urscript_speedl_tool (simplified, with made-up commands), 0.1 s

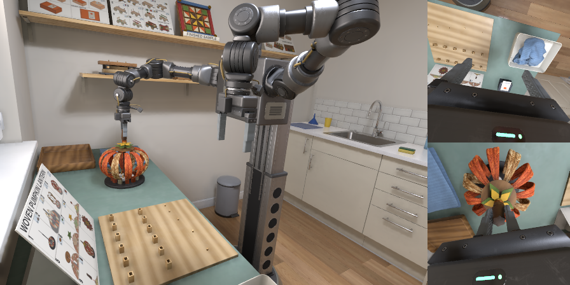R -463 323 1281, 0 100 0, 55 0 -84, 26. L 62 155 618, 0 100 0, 50 0 -87, 110. Base. Camera 598, 2 25 97, 100 -7 0

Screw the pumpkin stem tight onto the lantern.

right: speedl(in_tool([0.000, 0.000, 0.000, -0.01, 0.01, 2.08]), a=5)
right: rq_move(254)
left: speedl(in_tool([0.000, 0.000, 0.000, 0.00, 0.00, 0.00]), a=5)
left: rq_move(0)
set_base([0.000, 0.000, 0.00])
